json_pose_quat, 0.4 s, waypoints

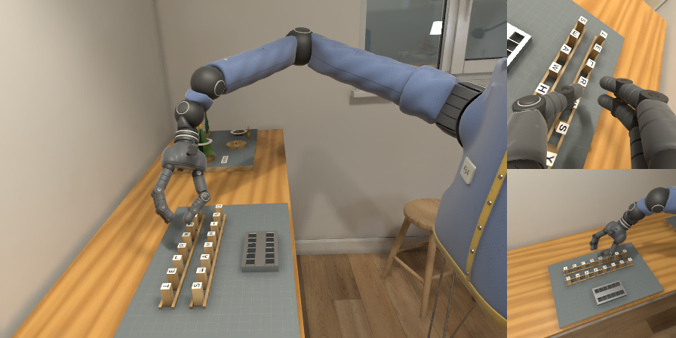R 800 -60 129, 6 65 -76, 89 31 33, 22, tips 0 -23 177, 15 21 178, -15 21 178. Base. Camera 558 710 543, 7 -93 -37, -100 -5 -6
{"arm": {"position": [0.800, -0.060, 0.129], "rotation": [0.158, -0.500, -0.793, -0.310], "gripper": 0.022, "thumb": [0.000, -0.023, 0.177], "index": [0.015, 0.021, 0.178], "middle": [-0.015, 0.021, 0.178]}, "base": [0.000, 0.000, 0.000]}

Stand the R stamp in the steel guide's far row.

{"arm": {"position": [0.789, -0.026, 0.084], "rotation": [0.160, -0.504, -0.790, -0.310]}}
